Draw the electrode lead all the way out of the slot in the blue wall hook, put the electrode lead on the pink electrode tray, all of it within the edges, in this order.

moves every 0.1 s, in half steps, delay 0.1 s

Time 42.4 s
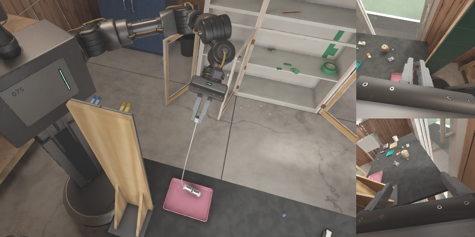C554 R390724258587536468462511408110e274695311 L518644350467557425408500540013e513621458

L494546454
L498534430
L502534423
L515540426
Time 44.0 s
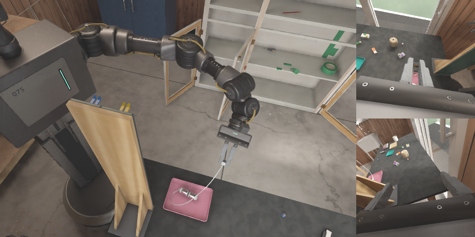C554 R390724258587536468462511408110e274695312 L547688337467557425409500540013e514634425

L490578532
L472578520502500499500
L461574510
L450570499503500497500
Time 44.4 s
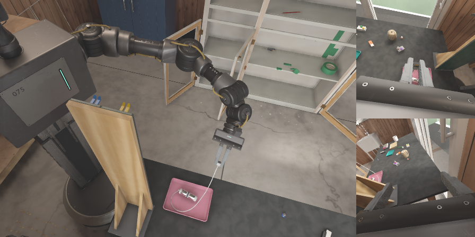C554 R390724258587536468462511408110e274695312 L542702340467558426409500541013e514643432

L444566492
L443562486502500499500
L440564483502500499500
L440562479504500499500
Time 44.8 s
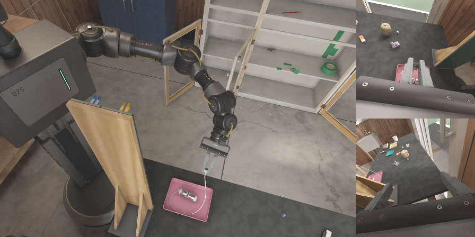C554 R390724258587536468462511408110e274695311 L531715338467560427409500541013e513652436

L442562478
L446564477502500499500
L448566477501500498500
L453570479503500497500
